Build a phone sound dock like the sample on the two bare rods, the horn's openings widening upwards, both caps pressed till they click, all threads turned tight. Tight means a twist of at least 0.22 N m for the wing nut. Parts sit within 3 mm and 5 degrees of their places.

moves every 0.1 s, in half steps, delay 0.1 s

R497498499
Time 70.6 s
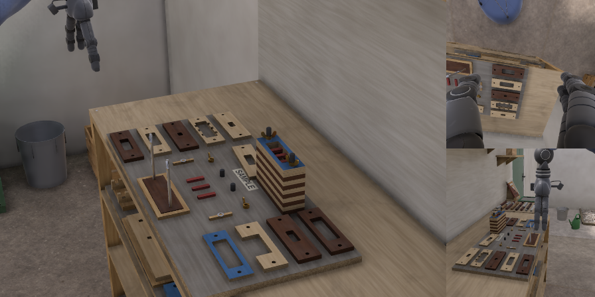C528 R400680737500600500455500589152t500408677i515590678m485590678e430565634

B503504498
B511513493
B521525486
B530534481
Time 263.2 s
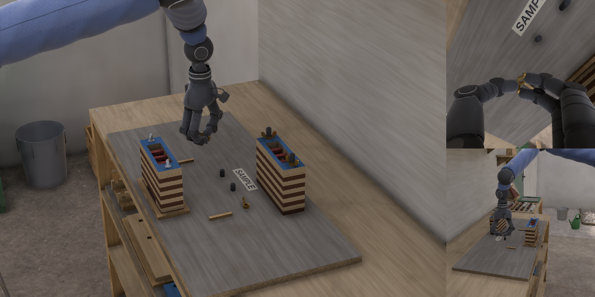C528 R478730703501600500454500411003t500485658i515514661m485507658e470589608

R458464465498414501500e484444481
R455466464498414501500e482442482
R455466464498416501500e481446480
R455466464498416501500t500505498i500493497m500498500e482452477
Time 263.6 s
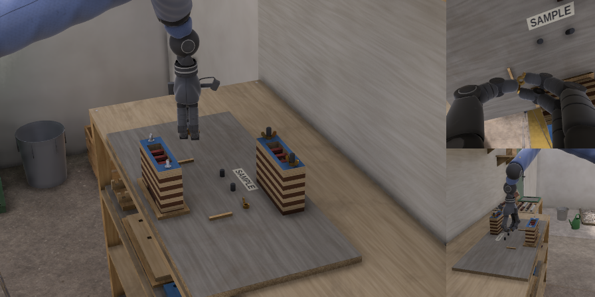C528 R470723695501600500515500401003t500485658i515514661m485507658e466576603

R456466466499414503500e495480461
R458464465499414503500e498484458
R457468464498416501500e491472467
R458466465498416501500e481456475
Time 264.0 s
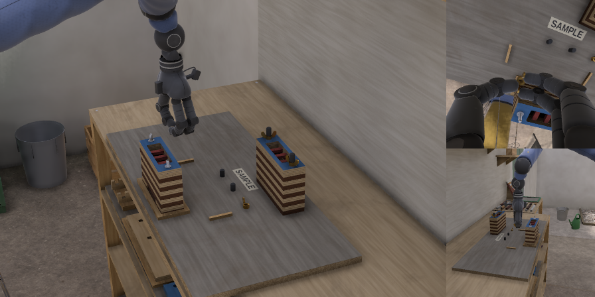C528 R461716688501600500569500428003t500485659i515514661m485506659e463569596

R454466467498416501500e478456477
R454464467498414501500e477456475
R456468466498416501500e478458477
R460476466499420503500e480464478
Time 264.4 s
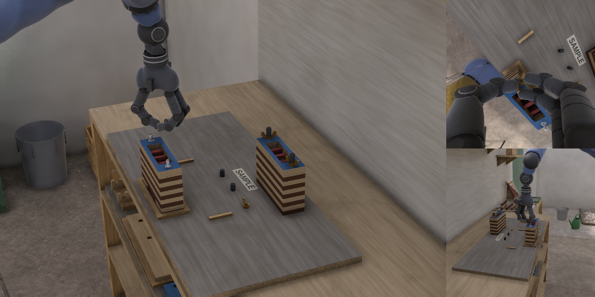C528 R452709680501600500598499482003t500485659i515514661m485506659e458559591

R465486471499430503500
R478506483498456501500
R489524494498482501500
R496520502
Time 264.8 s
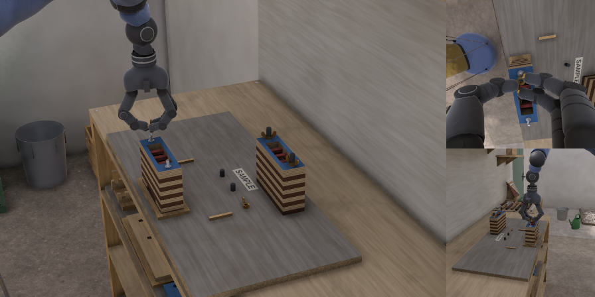C528 R448710676500600499599500516003t500485659i515514661m485506659e457557590

hold
hold
R496496500
hold
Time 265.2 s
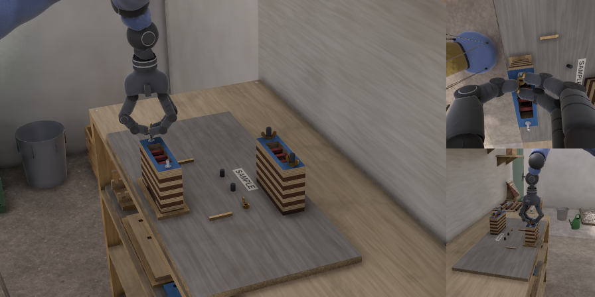C528 R448711676500600499599500516003t500485659i515514661m485506659e457557590

hold
hold
hold
hold
hold
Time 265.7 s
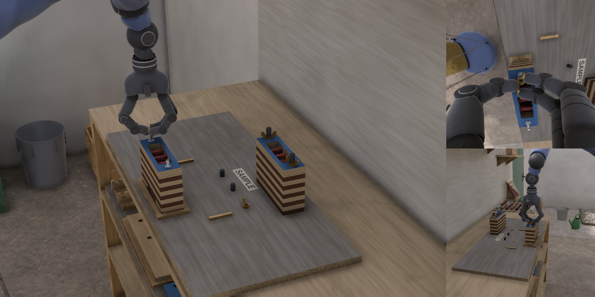C528 R448712676500600499599500516003t500485659i515514661m485506659e457557590

R499498503
hold
R498500501
R498500501
R498502501
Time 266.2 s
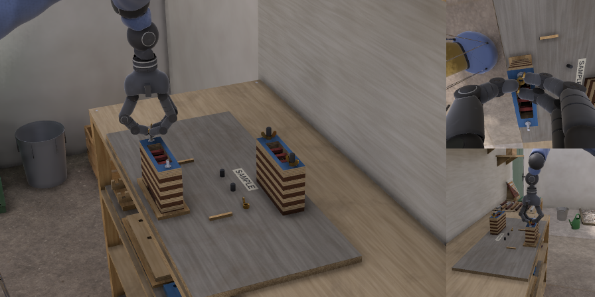C528 R448712676500600499599500516003t500485659i515514661m485506659e457558590

R498504501
R496506502
R496508502
R496508502
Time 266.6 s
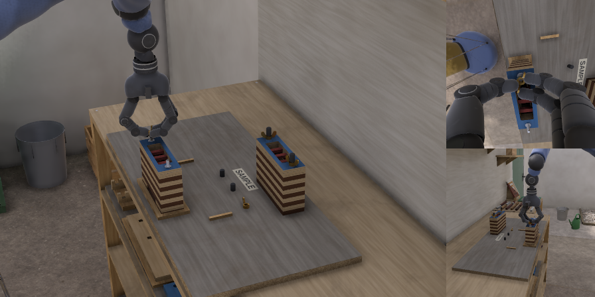C528 R448714676500600499599501516003t500485659i515514661m485506659e458559591

R498508501
R499506503
R496504502
R496502502
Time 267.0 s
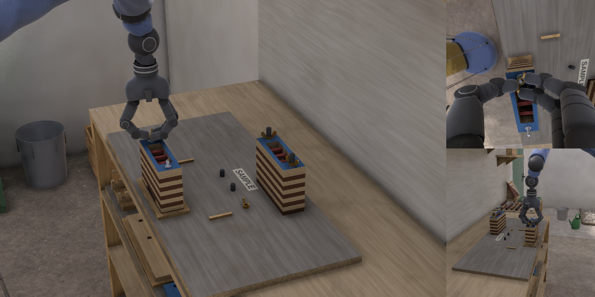C528 R448715676500600499599501516003t500485659i515514661m485506659e459560591

R496502502
R496498502
hold
R498498501
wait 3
R494498502502540499500
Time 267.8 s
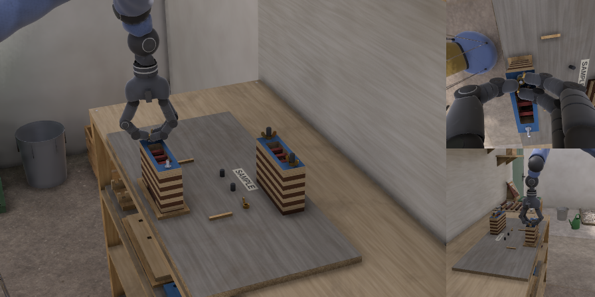C528 R448715676500600499599500516003t500485659i515514661m485506659e459560591

R493498503502578499500
R493498503502596499500e514524486
R491498504500598500500e511520491
R491498506500598500500e512524493
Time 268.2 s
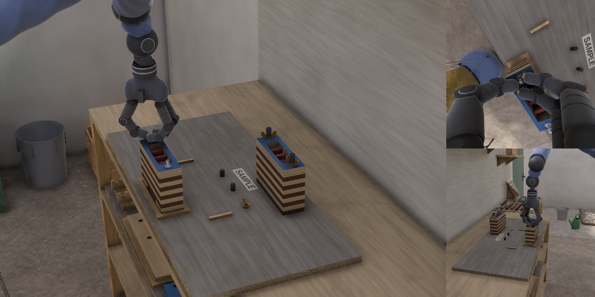C528 R447715676500600500593500464003t500485659i515514661m485506659e461564589

R493498505500598500500e513526490
R494498507500596500500t500504498i500493496m500499499e512526493
R494498507500598500500e512526493
R495498509500600500500e513526495
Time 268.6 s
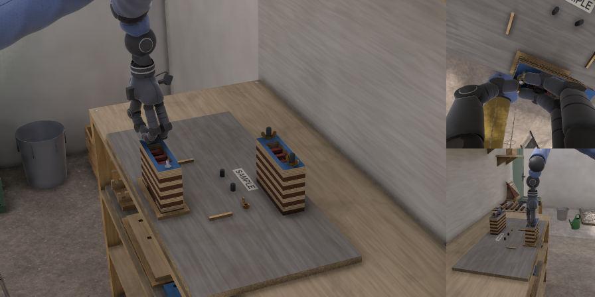C528 R446716677500600500547500412003t500485659i515514661m485506659e463569588

R497498510500600500500e513524495
R497498510500600500500e513524495
R497498510500602500500e512526493
R499498509500602500500e511526491
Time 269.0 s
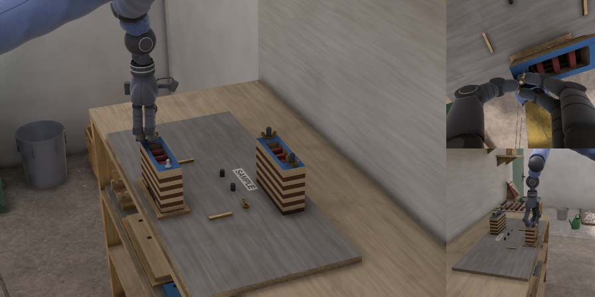C528 R446716678500600500476500403003t500485659i515514661m485506659e466573587

R501498508500600500500e511526491
R503498507500600500500e511524491
R502498506500602500500e511524491
R504498505500602500500
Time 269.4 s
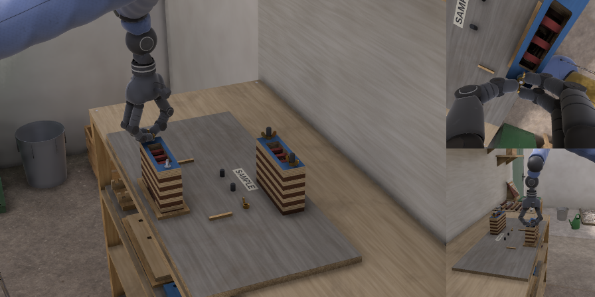C528 R447716679500600500417500444003t500485659i515515661m485506659e468578586

R504498505500602500500e512528487
R505498502500600500500e508524488
R504498500500600500500
R504498500500602500500e508522488
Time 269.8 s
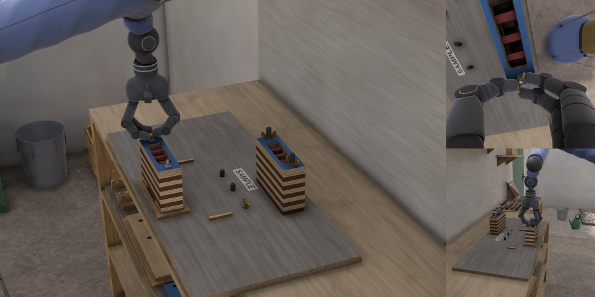C528 R448716680500600500401500514003t500485659i515514661m485507659e469583584

R504498498500602500500
R503498497500602500500e507522486
R503498497500600500500
R500498496500600500500e508522482
